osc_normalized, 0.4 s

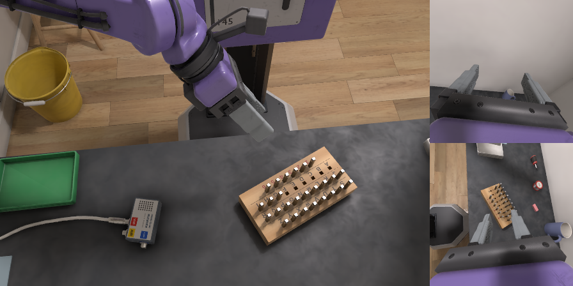R 416 -39 213, 29 57 -77, 92 6 39, 42. L 561 274 416, 93 -37 -7, -33 -88 34, 94. Camera 672 -108 663, -45 1 -89, 8 100 -4

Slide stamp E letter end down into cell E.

[0.025, 0.312, -0.168, -0.400, -0.007, 0.159, 0.57, 0.000, 0.000, 0.000, 0.000, 0.000, 0.000, -1.00]
